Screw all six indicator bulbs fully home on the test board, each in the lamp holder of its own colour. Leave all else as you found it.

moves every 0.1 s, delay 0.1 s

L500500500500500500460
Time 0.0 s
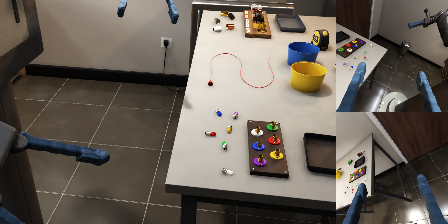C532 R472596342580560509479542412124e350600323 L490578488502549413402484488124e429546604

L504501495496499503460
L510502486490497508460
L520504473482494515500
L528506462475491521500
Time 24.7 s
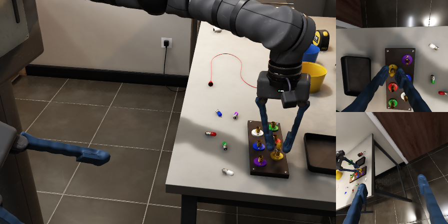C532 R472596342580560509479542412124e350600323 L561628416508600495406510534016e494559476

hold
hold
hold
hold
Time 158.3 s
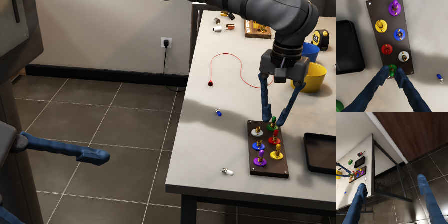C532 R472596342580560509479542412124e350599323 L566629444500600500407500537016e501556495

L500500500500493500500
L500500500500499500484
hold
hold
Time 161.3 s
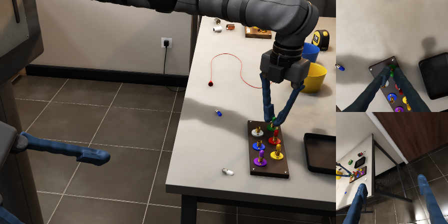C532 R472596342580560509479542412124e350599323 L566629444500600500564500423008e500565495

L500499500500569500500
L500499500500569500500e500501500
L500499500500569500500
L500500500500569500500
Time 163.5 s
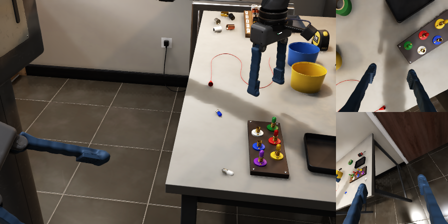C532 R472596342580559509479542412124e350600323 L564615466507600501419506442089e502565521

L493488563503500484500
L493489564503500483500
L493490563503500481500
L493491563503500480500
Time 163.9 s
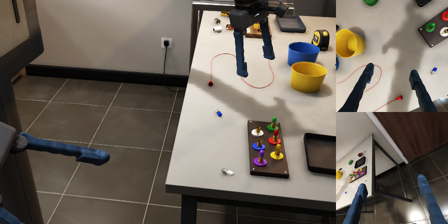C532 R472596342580559509479542412124e350600323 L562610491531595504422527443090e493568554

L493492563504500479500
L494493563504500478500
L494493563504500478500
L494493561503500478500
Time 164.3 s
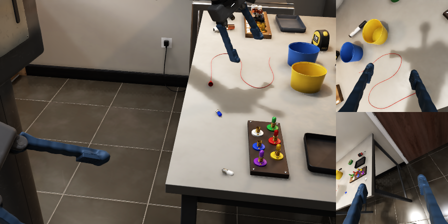C532 R472596342580559509479542412124e350600323 L560608510552585506431546444090e482570571

L494493557503500479500
L494494548503500483500
L495496538502500488500
L497498523501500493500
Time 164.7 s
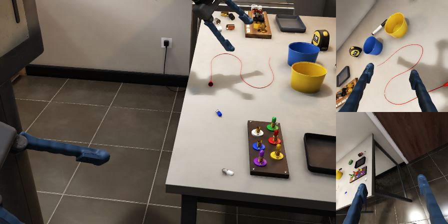C532 R472596342580559509479542412124e350600323 L558605531572569509445564446090e461568591

hold
hold
hold
R506504509506500500460
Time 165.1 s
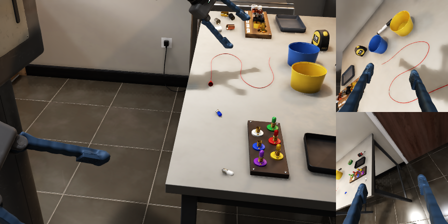C532 R472596342580560509479542412124e350600323 L558605534574567509447566446090e458567593

R512509519513499499460
R521513532520499499460
R526515542525499499500e518516503
R531515552527498499460e527517502
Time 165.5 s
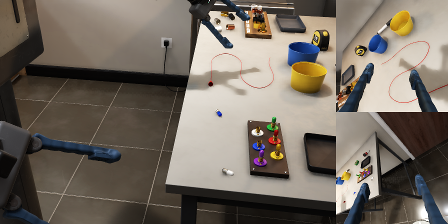C532 R479599351580556521480559422086e354602322 L558605534574567509447566446090e458567593

R534514557528498501460e534521503
R535513560527498504460e543518502
R535512560526498507461e551519504
R534512558523498511500e557517505
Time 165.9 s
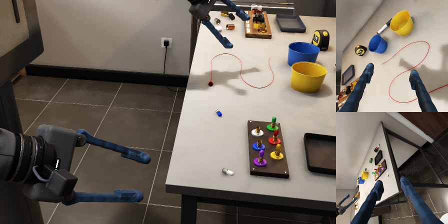C532 R490604369579549538479578441037e363607323 L558605534574567509447566446090e458567593

R533511556520498513500e562516508
R532510555516497516500e567512510
R531509554514497519500e571508514
R531508554511496521500e576502517
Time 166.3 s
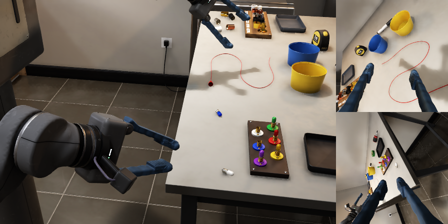C532 R503608390568551553465586462024e390613325 L558605534573567509447566446090e458567593

R531508555509496523500e579496520
R531507556506496525500e583488524
R531507557504496527500e585480530
R531505559501496529500e587472536
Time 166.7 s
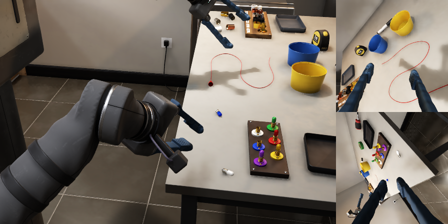C532 R515611409548562561443576469024e419610333 L558605534573567509447566446090e458567593

R531505560499496531500
R529503560496497530500
R526503557495498529500
R523501554493499526500
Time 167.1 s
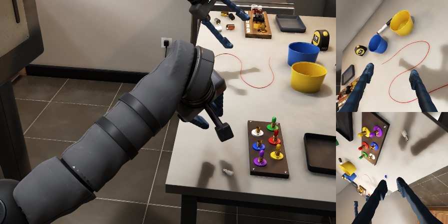C532 R524613428523575562423553465024e442601344 L558605534573567509447565446090e458567593

R520500552492501524500
R517499550492503522500
R515498550492504520500
R512498548492506518500
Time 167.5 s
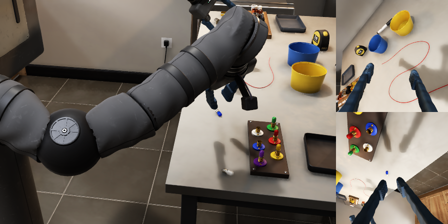C532 R532613446499583556411524463024e462585364 L558605534573567509447565446090e458567593

R509497548492507516500
R504496544494507513500
R501496538496506509500
R500497525498504505500
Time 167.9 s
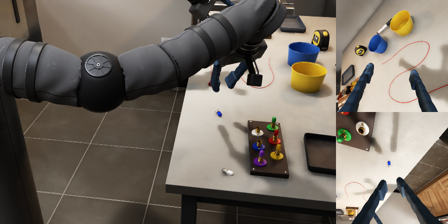C532 R535612462486585550405503468024e471572388 L558605534574567509447565446090e458567593

hold
hold
hold
hold
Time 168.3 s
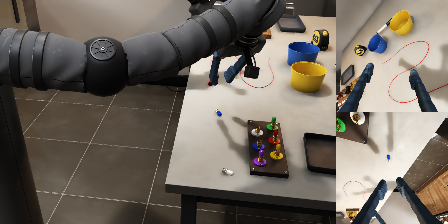C532 R535611467485586549404500471024e472569395 L558605534574567509447565446090e458567593

R500511500500502500500
R501522500500504500500
R500534500500506500500
R501538500500506500500
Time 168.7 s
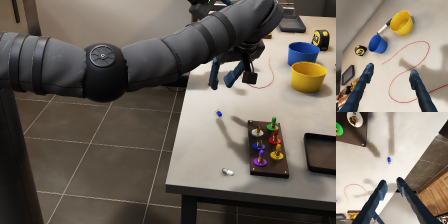C532 R535616467486586550404500473024e472571395 L558605534574567509447565446090e458567593

R500538500500506500500
R501534501500505500500
R500528500
R500522500
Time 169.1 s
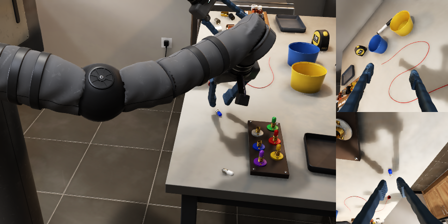C532 R535630467489586550402500480024e470581393 L558605534574567509447565446090e458567593

R500516500
R501512500
R500508500
R500506500
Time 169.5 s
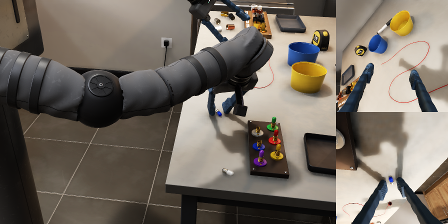C532 R535634467490586550402500480024e469583393 L558605534574567509447565446090e458567593

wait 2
R500503500500500500490
R500503500500500500490
R500503500500500500490
hold
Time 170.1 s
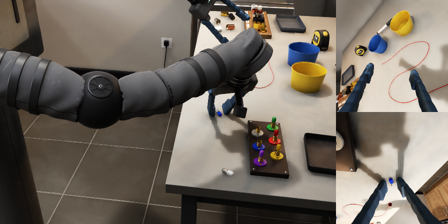C532 R535635467490586551402500480020e469583393 L558605534574567509447565446090e458567593

R500502501500500500494
hold
hold
hold
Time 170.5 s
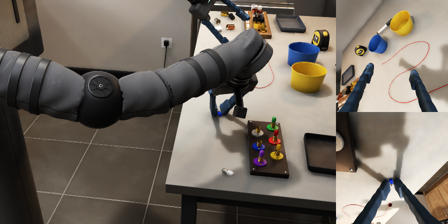C532 R535635467490586550402500480009e469583393 L558605534574567509447565446090e458567593

R500501500500500500497
hold
hold
R501494497
R503486492500499498500
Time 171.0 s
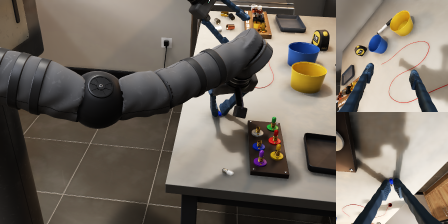C532 R535635467490586550402500480008e469583393 L558605534574567509447565446090e458567593

R508478481500494488500
R512477471499487476500
R515480465496480464500
R516484463493475457500
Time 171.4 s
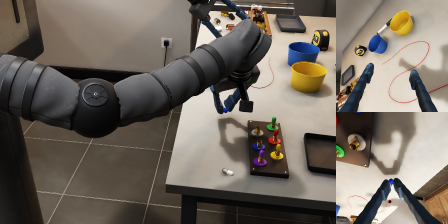C532 R538628459501587549406517471008e469583386 L558605534574567509447565446090e458567593

R516487464489473453500
R516489464485473453500
R516492465480474454500
R516494466475475455500
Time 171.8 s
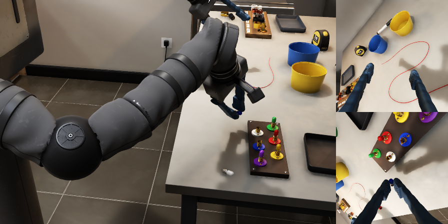C532 R544623445539583539447555436008e460592365 L558605534574567509447565446090e458567593

R515495466471476456500
R515496467468478458500
R514497468466481461500
R513499469465484465500
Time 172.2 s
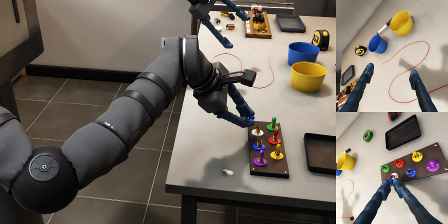C532 R549622435566570526490543410008e454595357 L558605534574567509447565446090e458567593

R511503473470489472500
R508507478476493479500
R505506487486496488500
hold
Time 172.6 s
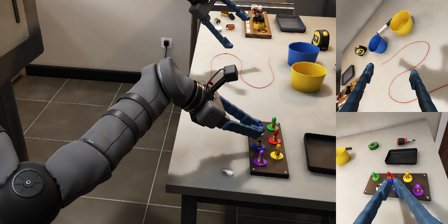C532 R552623425583554514511509401008e448598350 L558605534574567509447565446090e458567593

R501501498
hold
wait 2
R500503500
R501506500
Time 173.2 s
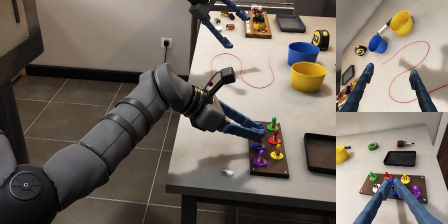C532 R552624425584552513512505401008e447599349 L558605534574567509447565446090e458567593

R501509501
R500508501
R500506500
R500504500500500500514
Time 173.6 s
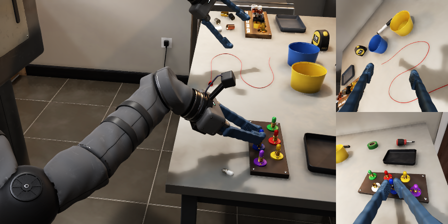C532 R552627425584552513512505401008e447600350 L558605534574567509447565446090e458567593

hold
hold
hold
hold
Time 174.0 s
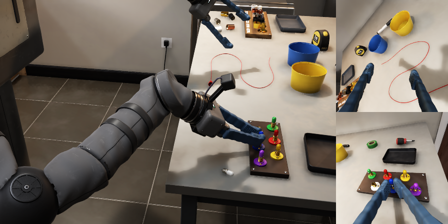C532 R552627425584552513512505401010e447600350 L558605534574567509447565446090e458567593

hold
hold
hold
R500499500498500508500
R500498499497500517500
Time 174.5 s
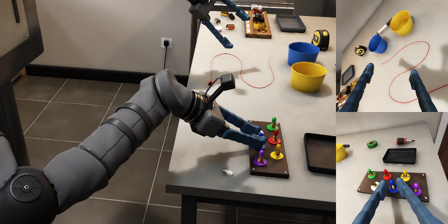C532 R552627425584552513512505401022e447600350 L558605534574567509447565446090e458567593

R501496499495500526500
R501497500494500531500
R501497500493500534500
R500498501492498535500
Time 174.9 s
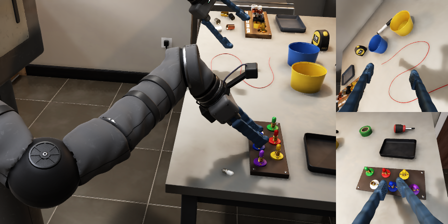C532 R553627424561579509511503401022e458586357 L558605534574567509447565446090e458567593

R499499501487485534500
R499500501483472533500
R499500501485470528500
R499500501490477523500
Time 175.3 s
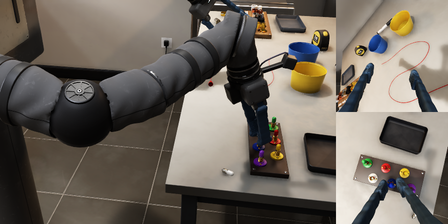C532 R553627424528596505530496405022e467575369 L558605534574567509447566446090e458567593

R500501500494484519500
R500502499495488516478
R500502500497492511500
R499501500
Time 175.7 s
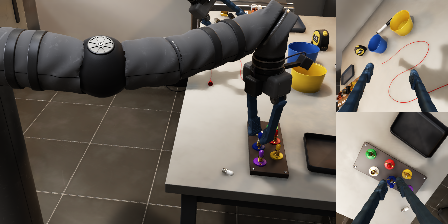C532 R553627425504600501550499414022e472567391 L558605534574567509447565446090e458567593

hold
hold
hold
hold
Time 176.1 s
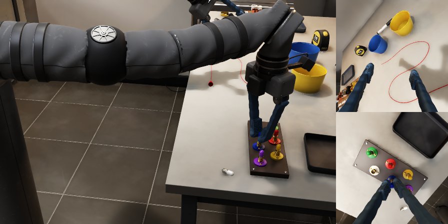C532 R553627425501600501552500414008e473565397 L558605534574567509447565446090e458567593

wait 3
R500500500500523500500
R500501500500546500500
R500501500501564500500
R500501500501568500500
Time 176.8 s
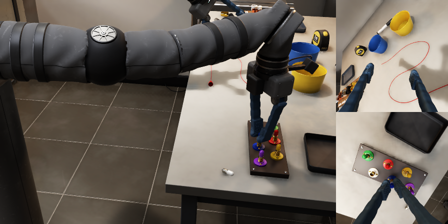C532 R553627425501600500521500402008e473565397 L558605534574567509447565446090e458567593

R500501500501568500500
R500501500501568500500
R500501500501569500500e500496499
R500501500501569500500e500495499
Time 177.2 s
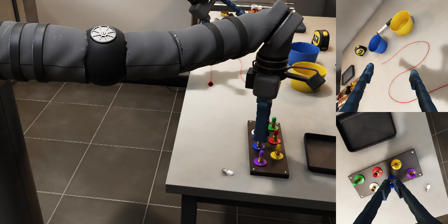C532 R553627425502600500452501413008e473565397 L558605534574567509447565446090e458567593

R500501500501569501500
R500501500501569500500
R500501500502569500500
R500501500501568500500
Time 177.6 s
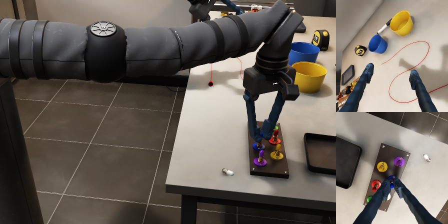C532 R553627425502600500403502477008e473563397 L558605534574567509447565446090e458567593

R500501500502568500500
R500501500501568500500e500495501
R500501500502569500500e500494499
R500501500502569500500
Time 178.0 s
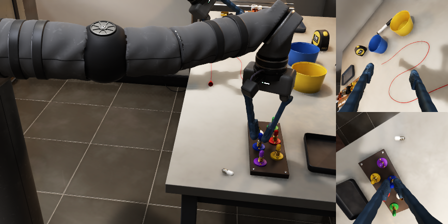C532 R553627425502600500417502556008e473563396 L558605534574567509447565446090e458567593

R500501500502569500500
R500501500501569500500
R500501500501569500500
R500501500501569500500
